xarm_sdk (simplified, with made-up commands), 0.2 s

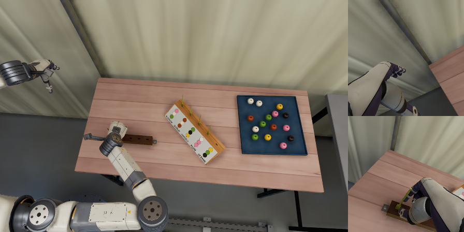R 441 -332 85, 5 28 -96, 98 -18 0, 7, tips 15 31 124, 16 63 125, 6 44 74, -10 40 66, -21 39 59. L 616 -108 306, 0 0 -100, -100 0 0, 96, tips 15 12 123, 21 -106 124, 4 -106 125, -13 -107 122, -28 -104 102. Base. Camera 56 -646 1151, 41 2 -91, 0 -100 -2
right.set_servo_cartesian([441.0, -332.4, 84.8, -180.0, -16.8, 79.3])
right.set_gripper_position(63)
right.move_thumb(14.9, 31.2, 124.2)
right.move_index(15.8, 62.9, 125.4)
right.move_middle(6.3, 43.7, 74.0)
right.move_ring(-10.1, 40.2, 66.3)
right.move_little(-21.2, 39.3, 59.4)
left.set_servo_cartesian([616.1, -108.2, 305.5, 180.0, 0.0, -90.0])
left.set_gripper_position(850)
left.move_thumb(15.0, 12.0, 123.1)
left.move_index(21.1, -105.6, 124.2)
left.move_middle(4.0, -106.2, 125.3)
left.move_ring(-12.6, -106.9, 121.5)
left.move_little(-28.2, -104.4, 102.2)
base.move(0.0, 0.0, 0.0)

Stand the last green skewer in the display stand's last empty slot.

right.set_servo_cartesian([442.5, -325.3, 67.8, -180.2, -16.8, 81.0])
right.set_gripper_position(65)
right.move_thumb(14.8, 31.3, 124.2)
right.move_index(14.9, 63.3, 125.8)
right.move_middle(6.2, 43.8, 74.2)
right.move_ring(-10.1, 40.2, 66.5)
right.move_little(-20.8, 39.3, 59.4)
left.set_servo_cartesian([615.5, -108.4, 305.8, 180.0, 0.0, -90.0])
base.move(0.0, -0.1, 0.0)
